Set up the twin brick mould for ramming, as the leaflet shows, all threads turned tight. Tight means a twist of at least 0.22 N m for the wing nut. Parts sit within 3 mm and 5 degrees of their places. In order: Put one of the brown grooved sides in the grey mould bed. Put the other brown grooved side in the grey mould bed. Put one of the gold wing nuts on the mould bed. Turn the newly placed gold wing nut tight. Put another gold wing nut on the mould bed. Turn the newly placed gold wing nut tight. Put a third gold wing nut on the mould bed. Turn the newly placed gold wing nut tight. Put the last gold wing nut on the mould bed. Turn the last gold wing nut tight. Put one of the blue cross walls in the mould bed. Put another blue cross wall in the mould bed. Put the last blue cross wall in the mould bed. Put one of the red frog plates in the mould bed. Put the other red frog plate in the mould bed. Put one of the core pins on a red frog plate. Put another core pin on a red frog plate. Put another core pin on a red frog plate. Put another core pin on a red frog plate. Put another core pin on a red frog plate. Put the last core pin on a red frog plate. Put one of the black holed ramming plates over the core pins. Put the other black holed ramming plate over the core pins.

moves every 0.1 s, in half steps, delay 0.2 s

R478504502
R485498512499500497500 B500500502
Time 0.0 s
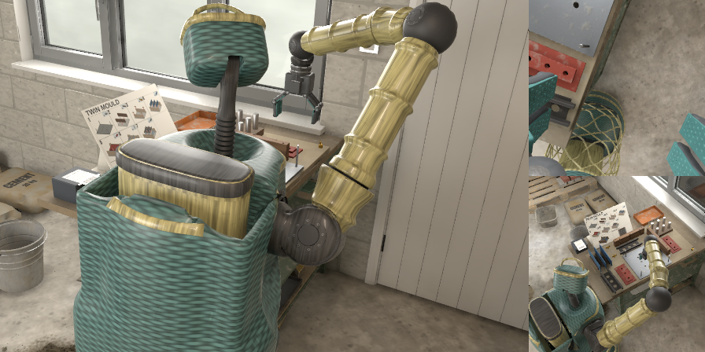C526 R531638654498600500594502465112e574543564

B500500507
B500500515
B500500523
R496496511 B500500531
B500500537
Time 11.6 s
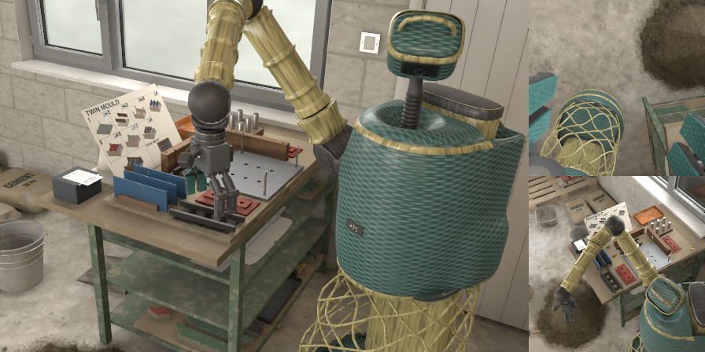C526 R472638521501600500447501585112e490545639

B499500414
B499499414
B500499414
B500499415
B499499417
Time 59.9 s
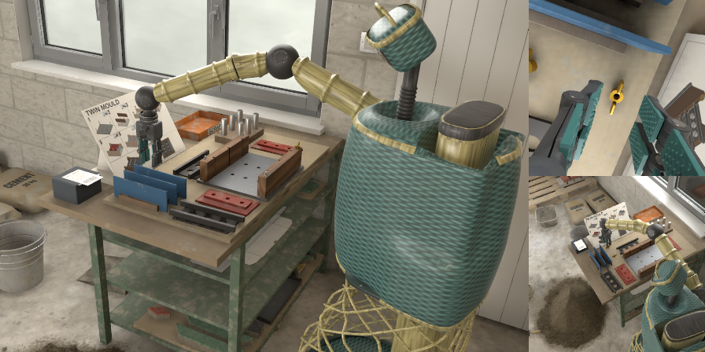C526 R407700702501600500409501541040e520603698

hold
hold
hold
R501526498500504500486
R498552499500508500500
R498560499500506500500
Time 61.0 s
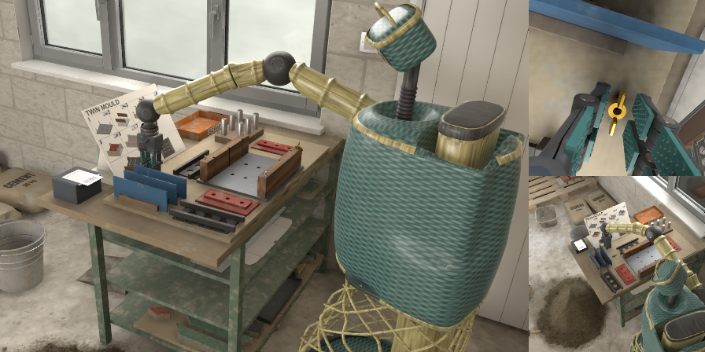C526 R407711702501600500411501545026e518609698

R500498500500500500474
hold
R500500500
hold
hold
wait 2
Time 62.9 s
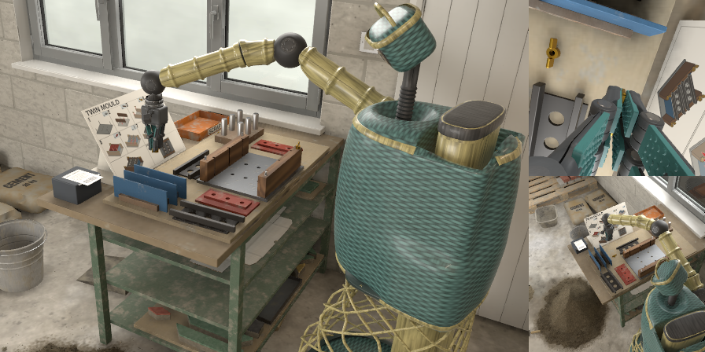C526 R414683709500600500411500545004e531588704

R589496569
R590498568
R589498569e572468554
R589500569e573474555
R588500569e573476550
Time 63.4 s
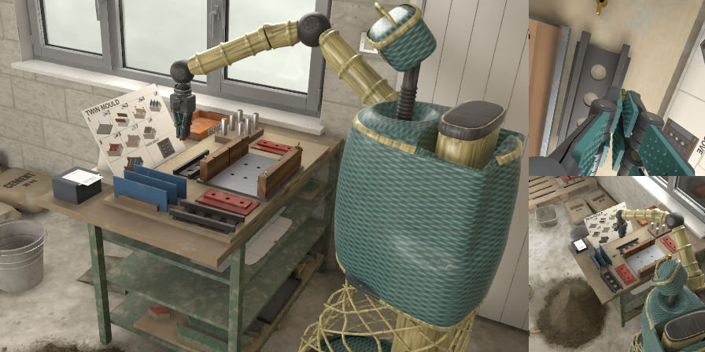C526 R439680726500600500411500545004e551576718

R588498569e573478544
R588498567e574480542
R588500567e575484540
R589500569e575486540
R586500566e572490537
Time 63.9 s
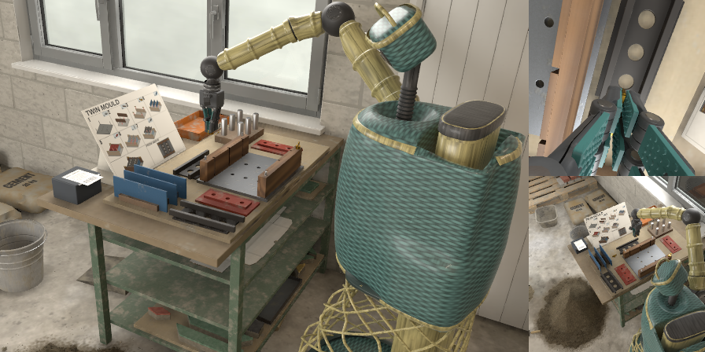C526 R463680744500600500411500545004e572570731

R580502561
R570510554
R556516544
R533512525
hold
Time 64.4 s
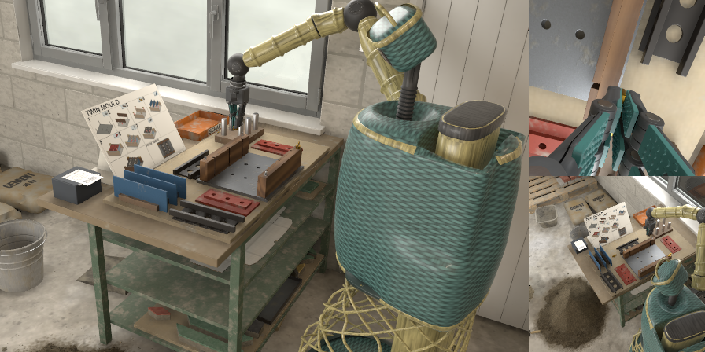C526 R485682760500600500411500545004e589569739

hold
R498498499
hold
R500506500
R499512497
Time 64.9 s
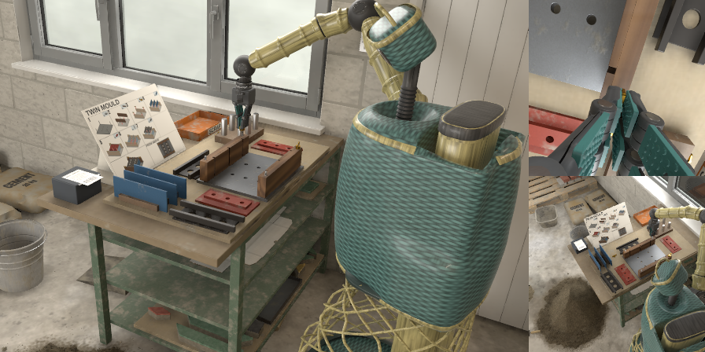C526 R487683762501600500411501545004e590569740

R499514497
R500514500
R500514500
R500516500
R500510500
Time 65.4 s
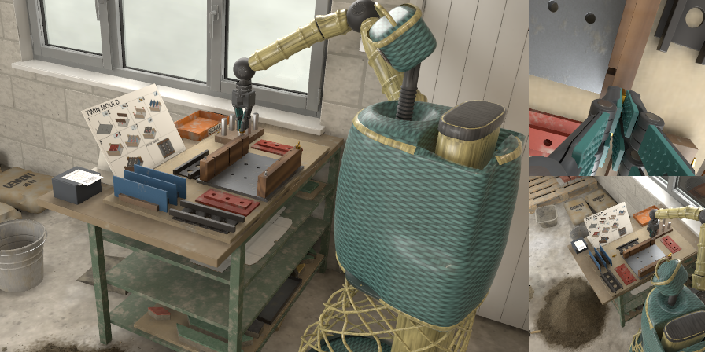C526 R487686762501600500411501545004e589570740

hold
hold
R499504502500500500534
hold
hold
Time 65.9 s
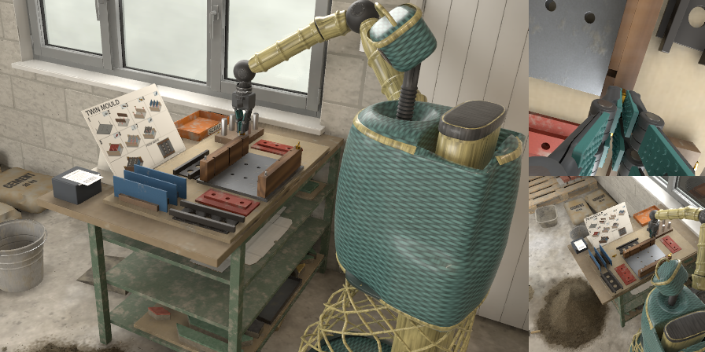C526 R487688762501600500411501545009e588570740

hold
hold
hold
R512498513
R534496536
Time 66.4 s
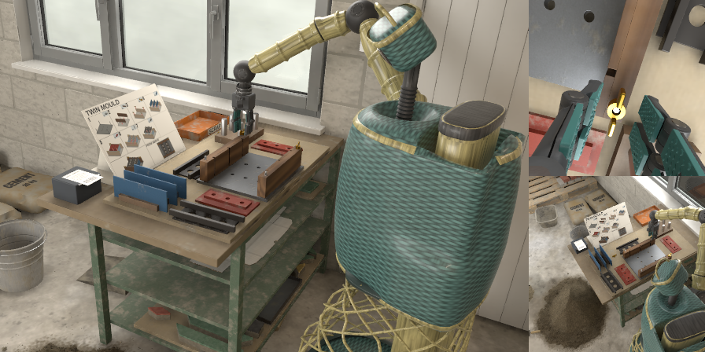C526 R487688762501600500411501545040e588571740

R552494538e548502520
R555496518e552494515
R546498485e539484499
R530498454e520476486
R506498432e498476478
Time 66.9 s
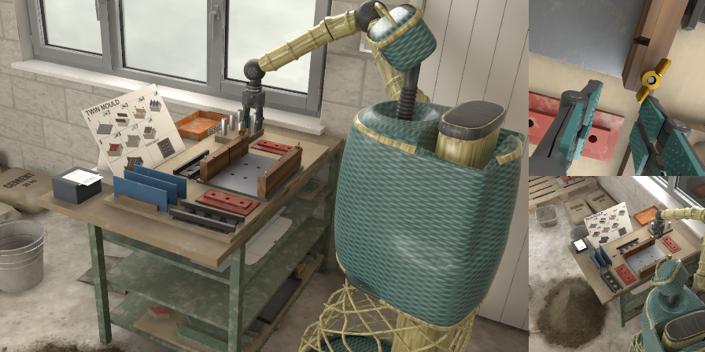C526 R499688767500600499411500545040e599569743

R480498422e474480473
R460500430e458488476
R446500450e447500481
R445500482
R452502514
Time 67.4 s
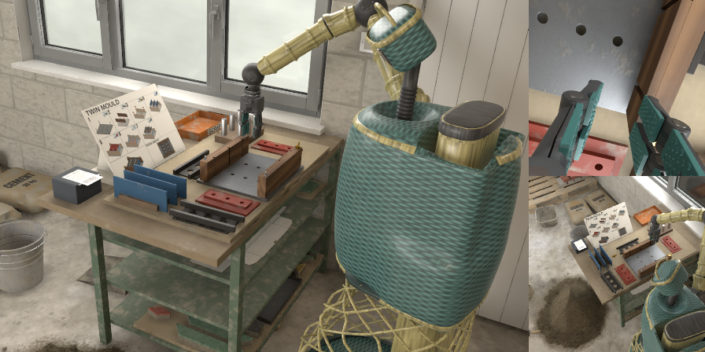C526 R493688750501600500411501545040e592565737

R469502544
R492500567
R517500575
R542500571
R555500548
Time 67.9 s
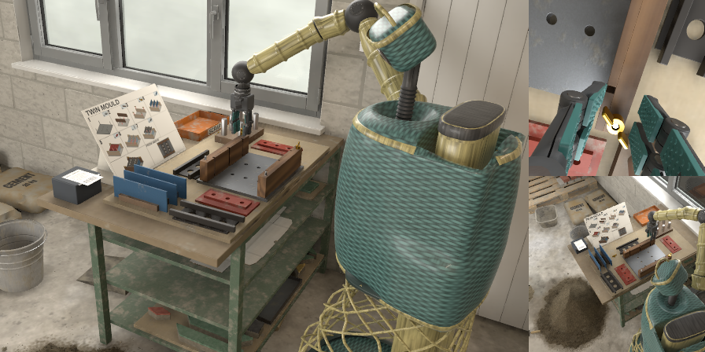C526 R488688762501600499411501545040e589571741

R555498518
R546498485e540484500
R532498454e523480489
R508498433e499476480
R482498423e474480473
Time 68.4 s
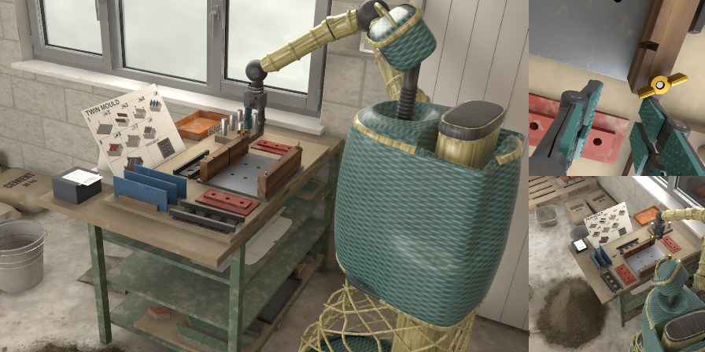C526 R500688764500600500411500545040e600568742

R458500429e457490473
R446502450e448500479
R445500482e452512491
R452500514
R469500544
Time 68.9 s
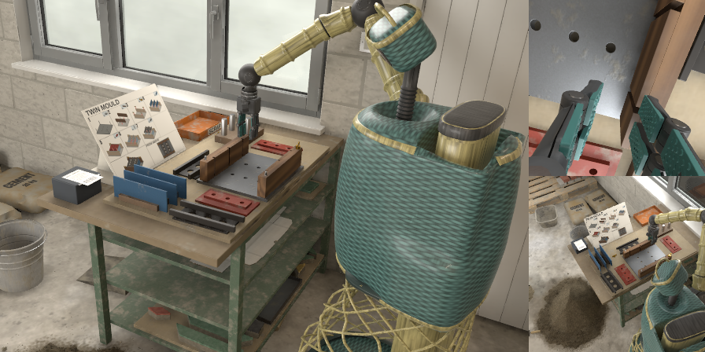C526 R490688750501600500411501546040e590566737

R492500567
R519500575
R542500571
R553500547
R556500516
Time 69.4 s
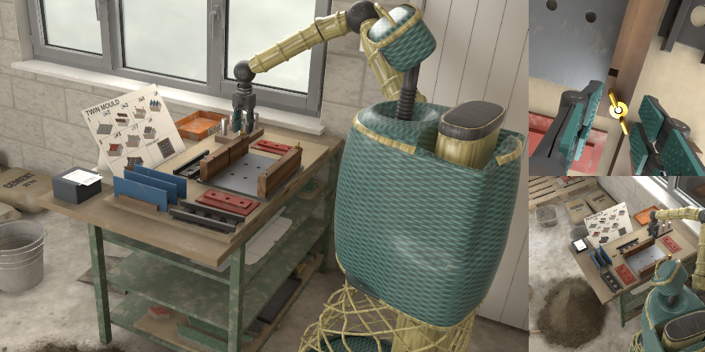C526 R491689766501600499411501545040e592571742

R547498483
R532498454e522478491
R507498434e500478483
R482500423e476482474
R458500429e457490473
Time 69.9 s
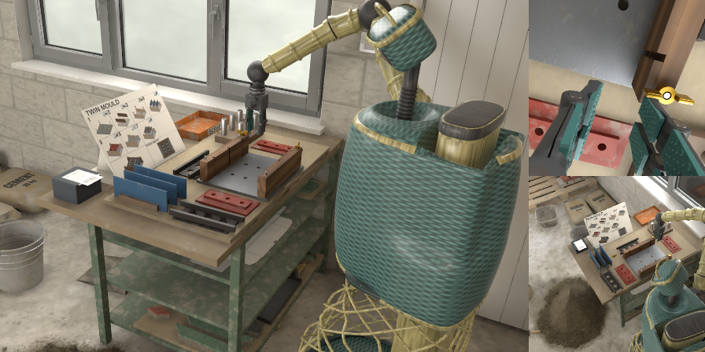C526 R500689760500600500411500545040e599567741

R444500449e448500479
R445500482e452510491
R452502514e463520503
R469500544e482526515
R493500566e504528525
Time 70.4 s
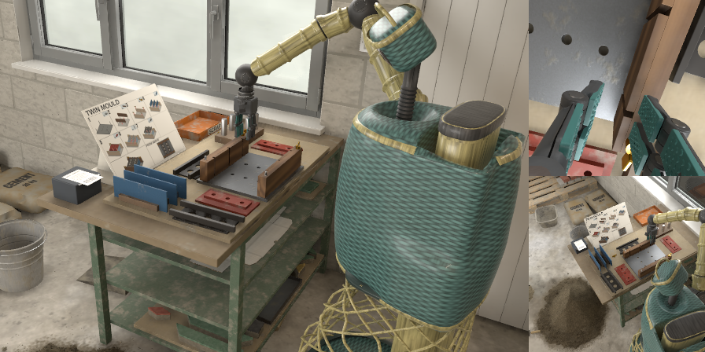C526 R488689751501600500411501546039e588567737

R519500575
R542500571
R553500547
R556498516
R546498485
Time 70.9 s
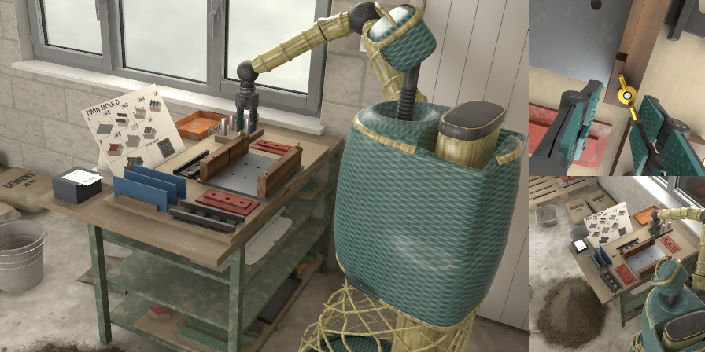C526 R494689768501600499411501545040e594572743

R532498454
R508498433
R482498423e475482476
R457500431e459492478
R446502450e447502481
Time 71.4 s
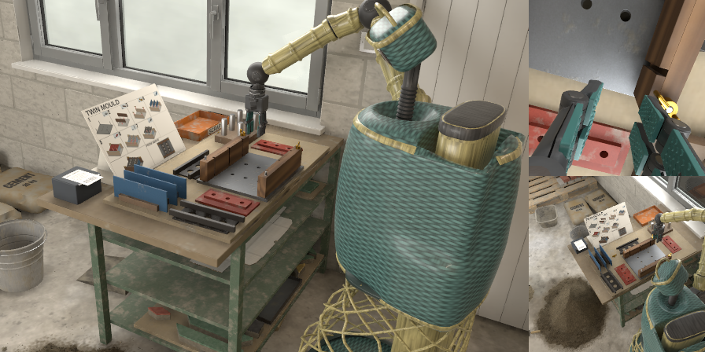C526 R499689756500600500411500545040e598566740

R445502482e452512491
R453500512e464522504
R469500544
R492500567
R505500562
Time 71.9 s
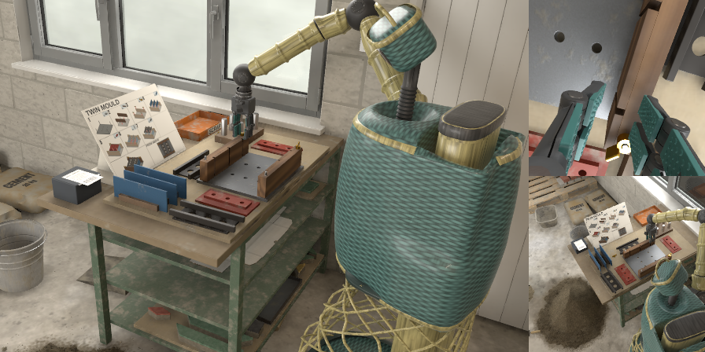C526 R487689754501600500411501545039e587569738

R507500533
hold
hold
hold
hold
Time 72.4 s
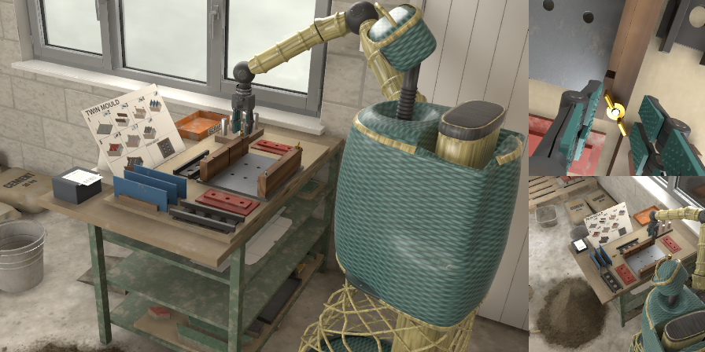C526 R487689762501600500411501545040e589572741

R500500500500500500460
hold
hold
hold
R499500502500504500500
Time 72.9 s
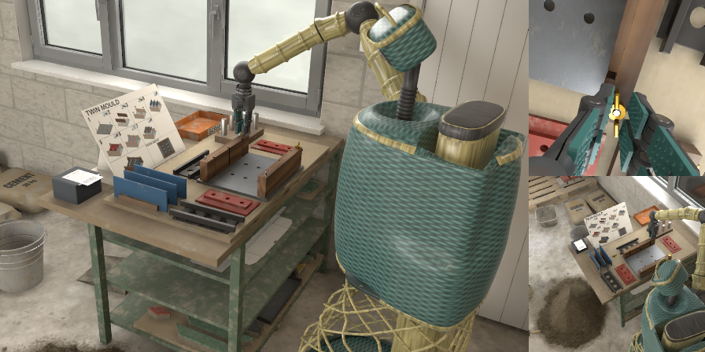C526 R487689762501600499411501545005e589572741

R499500502500520500500
R499498502502536501500
R499498502502546501500
R499498502500546500500
R499498502500530500500
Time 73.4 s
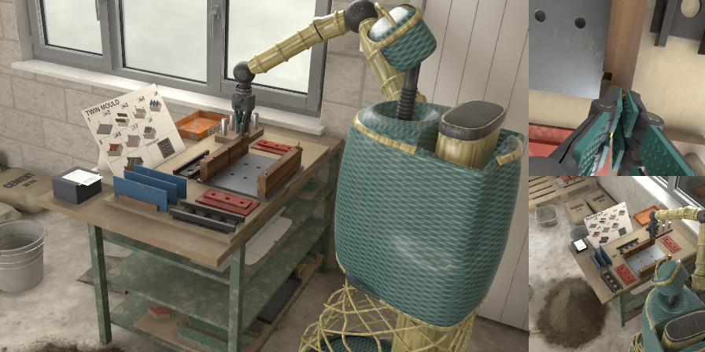C526 R487689762501600499425501566004e587569738

hold
hold
R499498502502528501500
R499498502503546499500
R499498502501536498500e488490485
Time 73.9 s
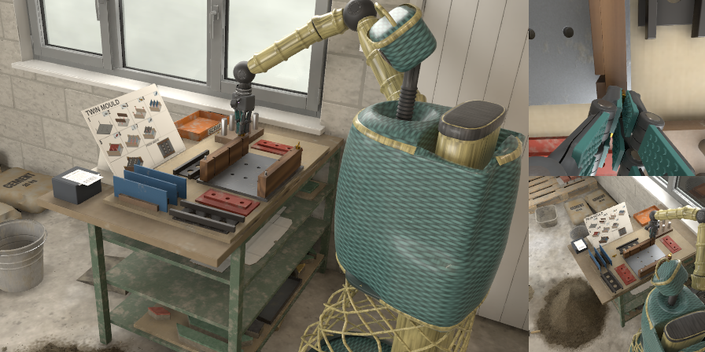C526 R487689762500600499435501576004e585567736

hold
hold
R499498502502508501500
hold
hold
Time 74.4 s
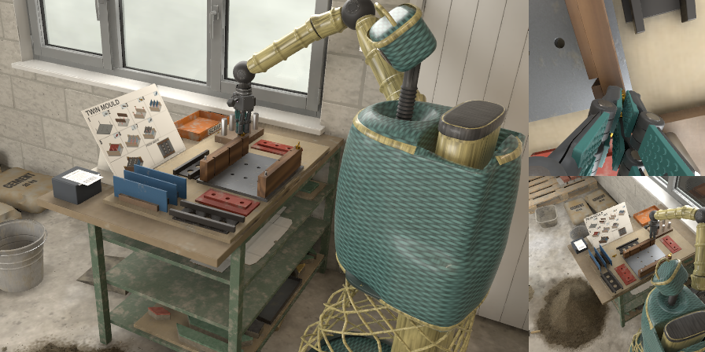C526 R487689762501600499446501584004e583566734

R499498502500506500534
hold
hold
hold
R497498501
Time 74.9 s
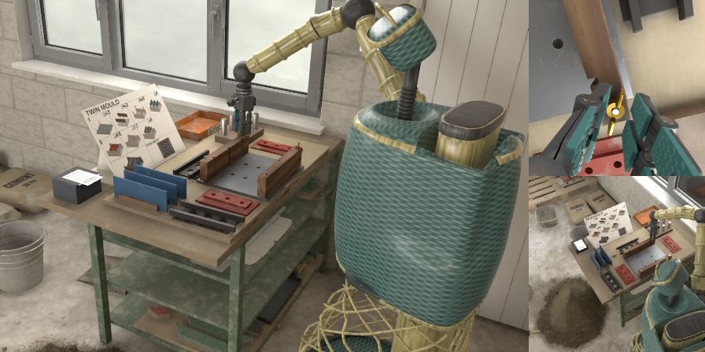C526 R487689762501600499448501585041e583566734

R487482519500508500500
R475468538500516500500
R465470553500526500500
R459484564500532500500
R458494568500534500500
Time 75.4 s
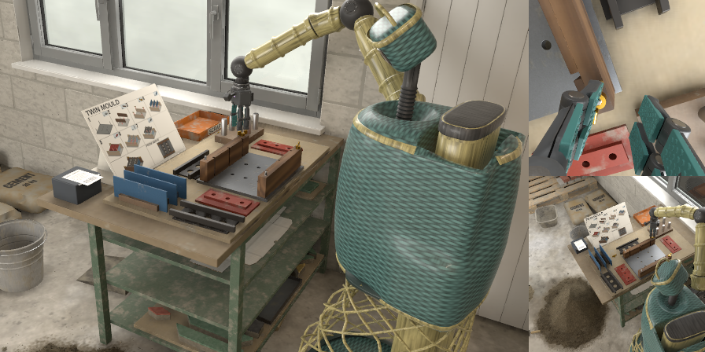C526 R483684770501600499459501591040e580568734

R458498568500536500500
R457498565502536501500
R457500565502534501500
R459502566502534501500
R459502566502534501500
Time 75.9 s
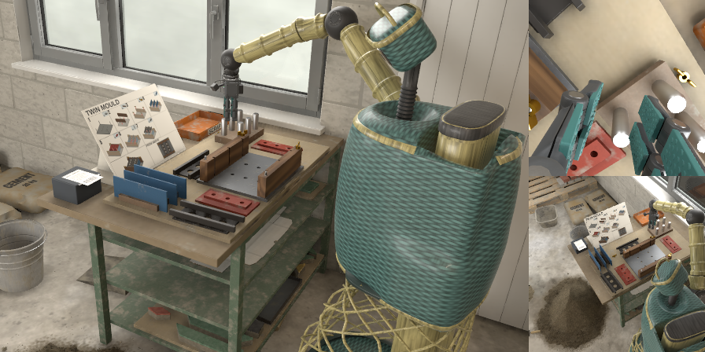C526 R471683788501600498491502600040e567579735

R459504566502536501500
R459508564502534501500
R463518559502530501500
R469526548502526501500
R481518527502516501500
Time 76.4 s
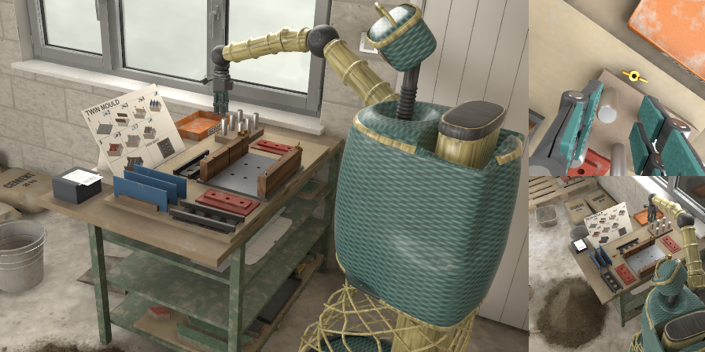C526 R461685806501600499522501598040e553597737

R493506508
hold
hold
R502500501500500500514
R502500501
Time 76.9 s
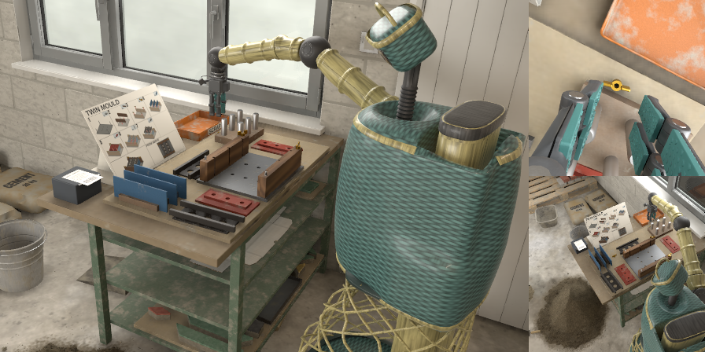C526 R458688810501600499529500596040e550603738

R501498498
hold
R498504499
R493526502500498500500
R485552501500496500500
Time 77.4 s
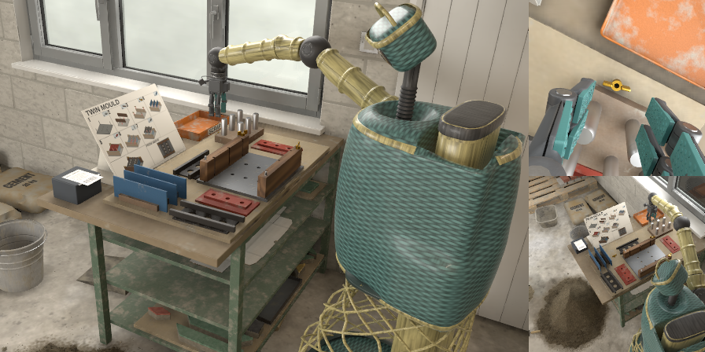C526 R458688810501600499529501596054e550603738

R478568501500494500500
R478570501500494500500
R483566500500496500500
R487562500500496500500
R492550499
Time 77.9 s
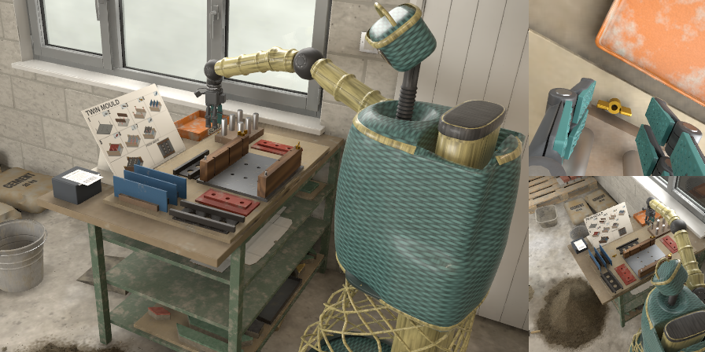C526 R454705810501600499525501597054e544617739

R498538499
R501518498
hold
R500498500
hold
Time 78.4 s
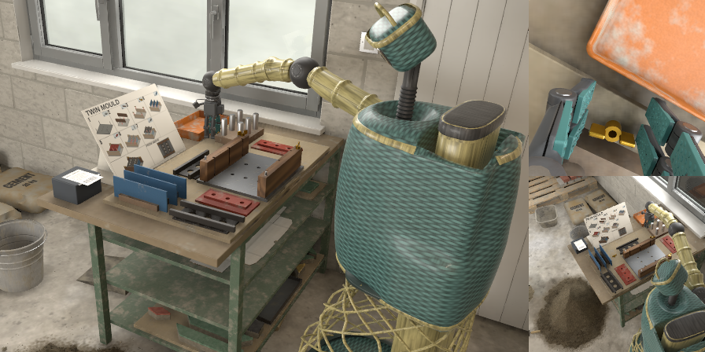C526 R453713810501600499524501597054e543622739

R500500500500500500460
R501500498500500500460
R501498498500500500460
R500498500502500501490
R498498499502500501490
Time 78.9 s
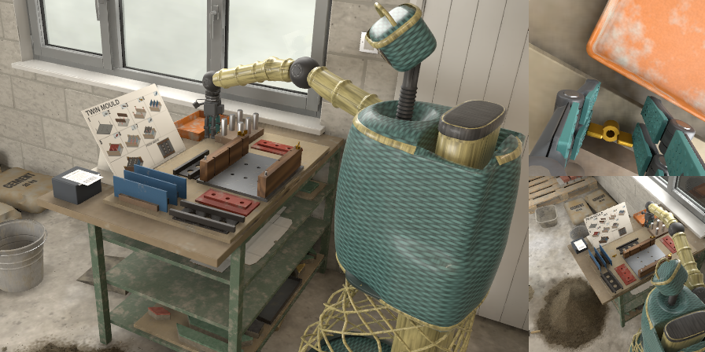C526 R453713811501600499524501597045e543622739

R501498498500500500490
hold
hold
hold
hold
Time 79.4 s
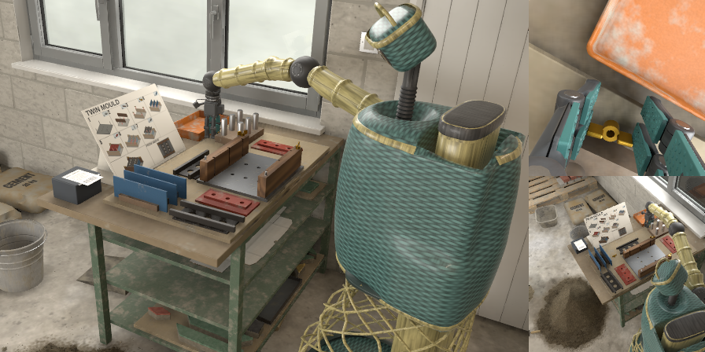C526 R453713810501600499524501597045e543622739

hold
hold
hold
R499498497
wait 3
R500464500e508486503
R499430497
R500406494500502500500
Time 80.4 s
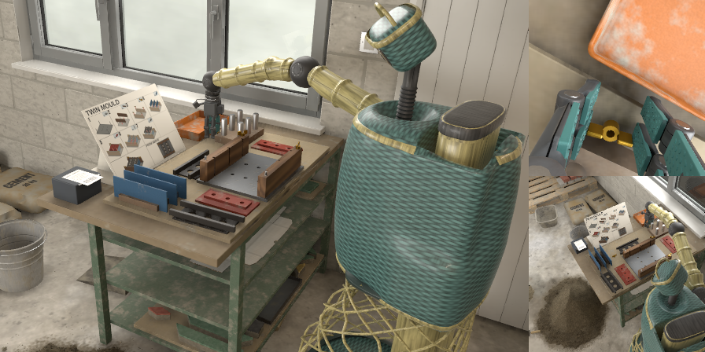C526 R453713810501600499524501597045e544621739

R501404485500504500500
R500408470500508500500
R502418449500514500500
R503438424501522498500
R503460405499526497500
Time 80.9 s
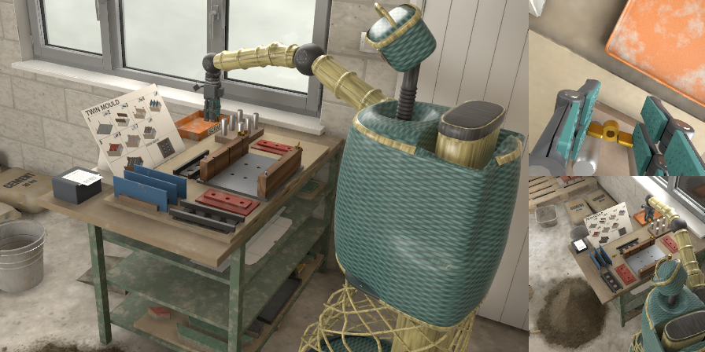C526 R453689806500600499528501596045e547602735

R504482397498528499500
R503494394498530499500
R503498394498532499500e505436451
R504498393500530500500e502440448
R505498393500530500500
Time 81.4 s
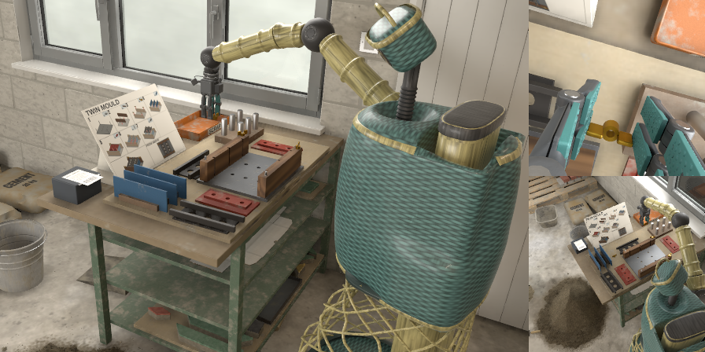C526 R453682780501600499552500585045e550580722

R504498393498530499500
R504498393498530499500
R504500393498530499500
R504498393498532499500
R504498393498532499500
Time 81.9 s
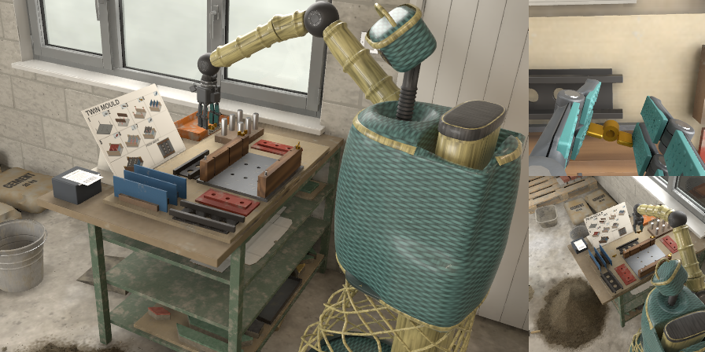C526 R454682750500600500574500567045e549566703

R504498393500530500500
R503498394500528500500
R503500399498528499500
R503504405498528499500
R503510416498524499500
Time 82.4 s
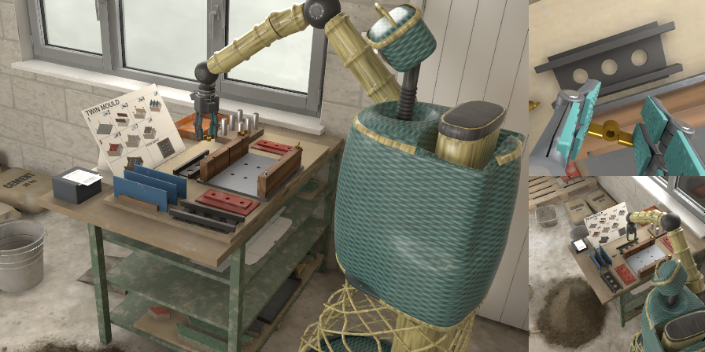C526 R455681722500600500590500543045e546557681

R502514430500520500500
R502512460
R500504487
R500500500498500499500
hold
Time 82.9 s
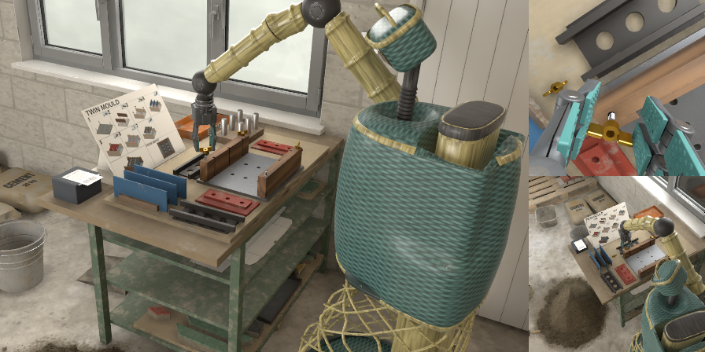C526 R455684704501600500596500527045e544555669

R500500500
R500506500498498499500e499502515
R499514502e496506522
R499518502e494508515
R500516500e495508507
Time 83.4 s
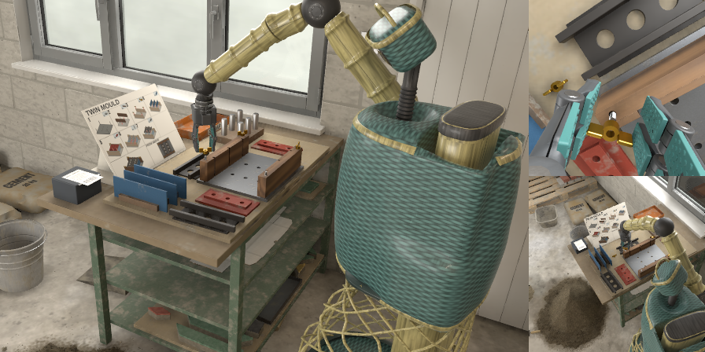C526 R455685704501600498596499527045e544556672

R500508500e497504501
Re498502499
hold
R500504500500500500500
hold
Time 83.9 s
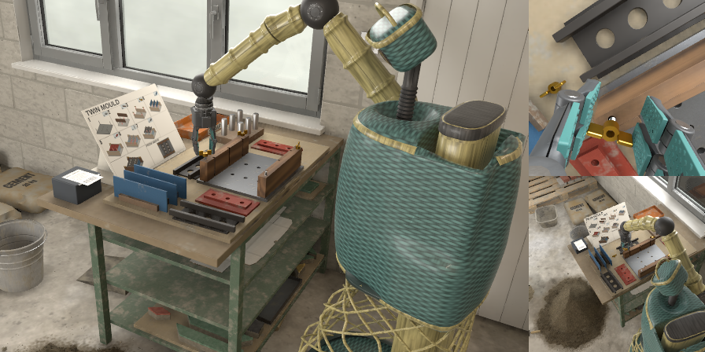C526 R455687705501600498596500527045e543557673

R500498500
R500492500
R500490500
hold
hold
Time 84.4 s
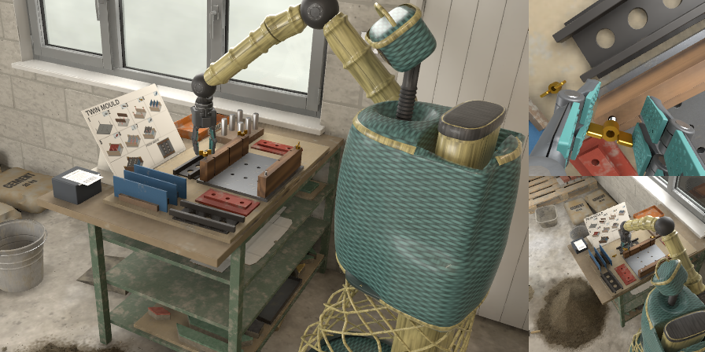C526 R455686705501600498596500527045e544556673

hold
hold
R502498501
R504500501
R502506501
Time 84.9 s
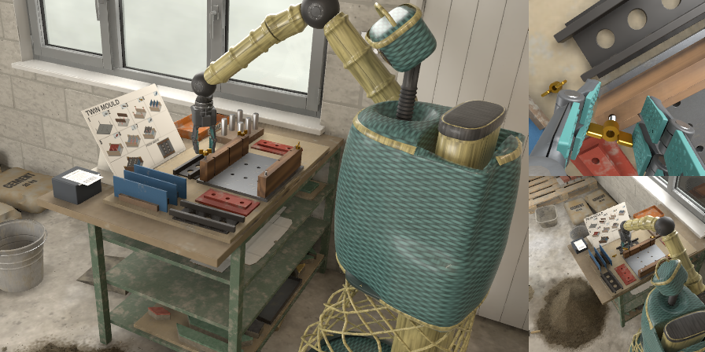C526 R455686705501600498596500527045e544556673

R500512500
R500510500
hold
hold
R500504500
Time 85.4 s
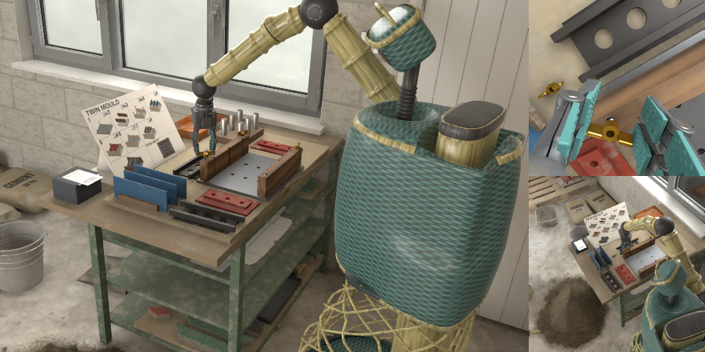C526 R455688705501600498596500527045e543557673

R500510500
R500510500
hold
hold
R501500498500500500513
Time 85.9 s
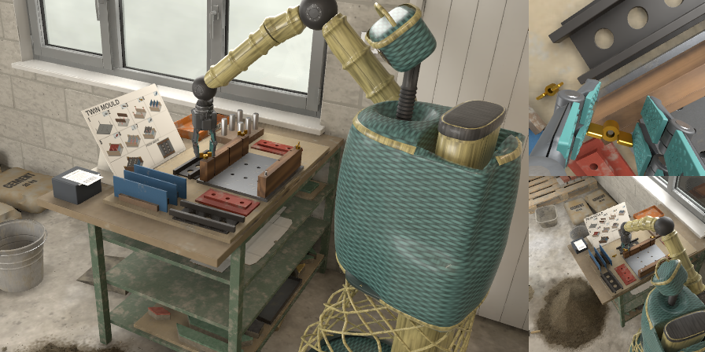C526 R455689705501600498596500527045e543557674

hold
hold
R500498500
R500494500
R500474500500496500500
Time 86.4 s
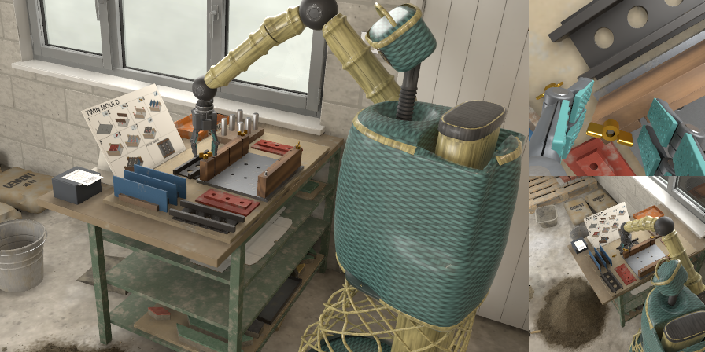C526 R455689705501600498596500527058e543557674

R501456498500488500500
R501464496500466500500
R502486494500446500500
R500498494500438500500
R501500492499436502500
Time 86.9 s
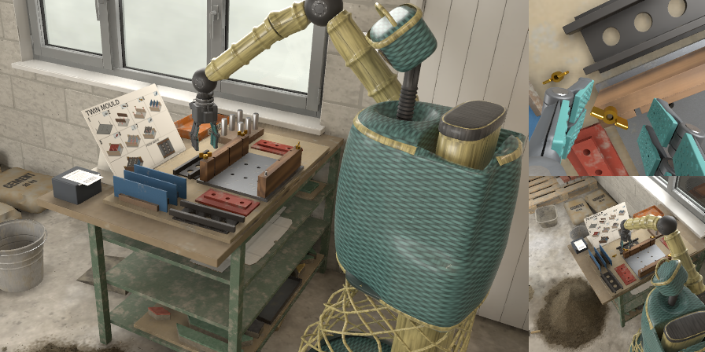C526 R455682704501600498587500549058e547554677

R503498491501436503500
R503500492502436501500
R501500492500436500500
R501500492500436500500
R503500492500436500500
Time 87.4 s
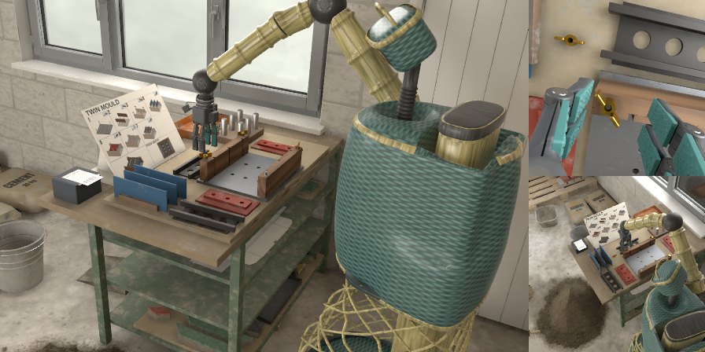C526 R456682702501600499543501590058e551555688

R503500492500436500500
R503502492500434500500
R503508492500438500500
R502520494500458500500
R501530496500478500500
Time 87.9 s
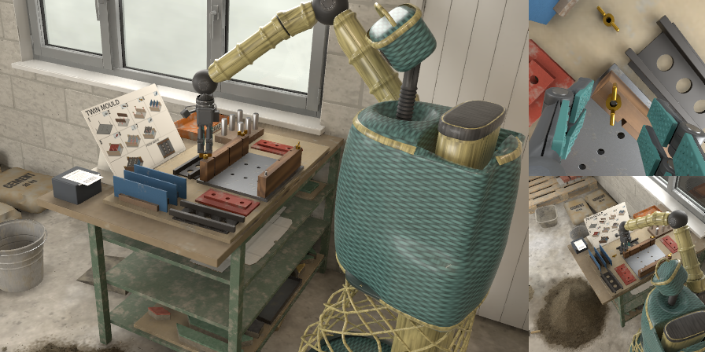C526 R456683700501600500483501599058e555558698

R501524498
hold
hold
hold
R500500500500500500482
